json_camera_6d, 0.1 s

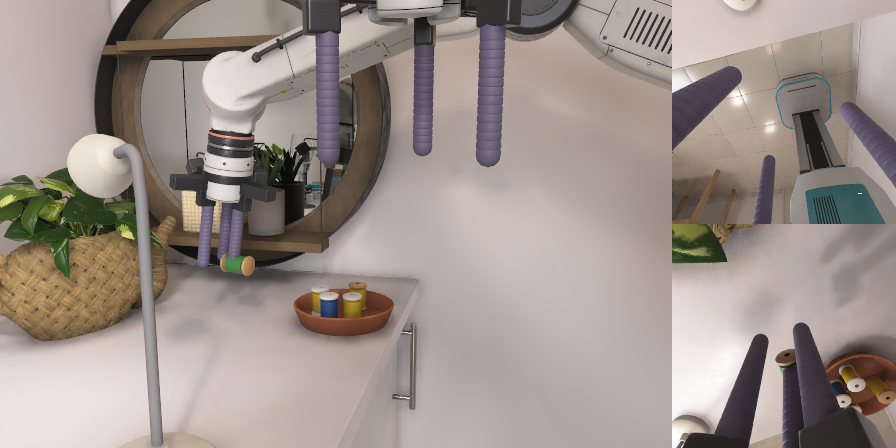R -169 51 883, -14 96 26, 0 -26 96, 33. L 59 -59 465, 1 98 18, 26 -18 95, 116. Camera 307, -1 -98 -18
{"right": {"position": [-0.169, 0.051, 0.883], "rotation": [-0.990, -0.134, -0.033, 0.004, -0.263, 0.965], "gripper": 0.033}, "left": {"position": [0.059, -0.059, 0.465], "rotation": [-0.966, -0.039, 0.255, 0.258, -0.175, 0.950], "gripper": 0.116}}

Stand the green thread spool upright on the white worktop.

{"right": {"position": [-0.147, 0.034, 0.863], "rotation": [-0.981, -0.101, -0.165, -0.136, -0.251, 0.958], "gripper": 0.023}, "left": {"position": [0.059, -0.059, 0.465], "rotation": [-0.966, -0.040, 0.255, 0.258, -0.175, 0.950], "gripper": 0.116}}
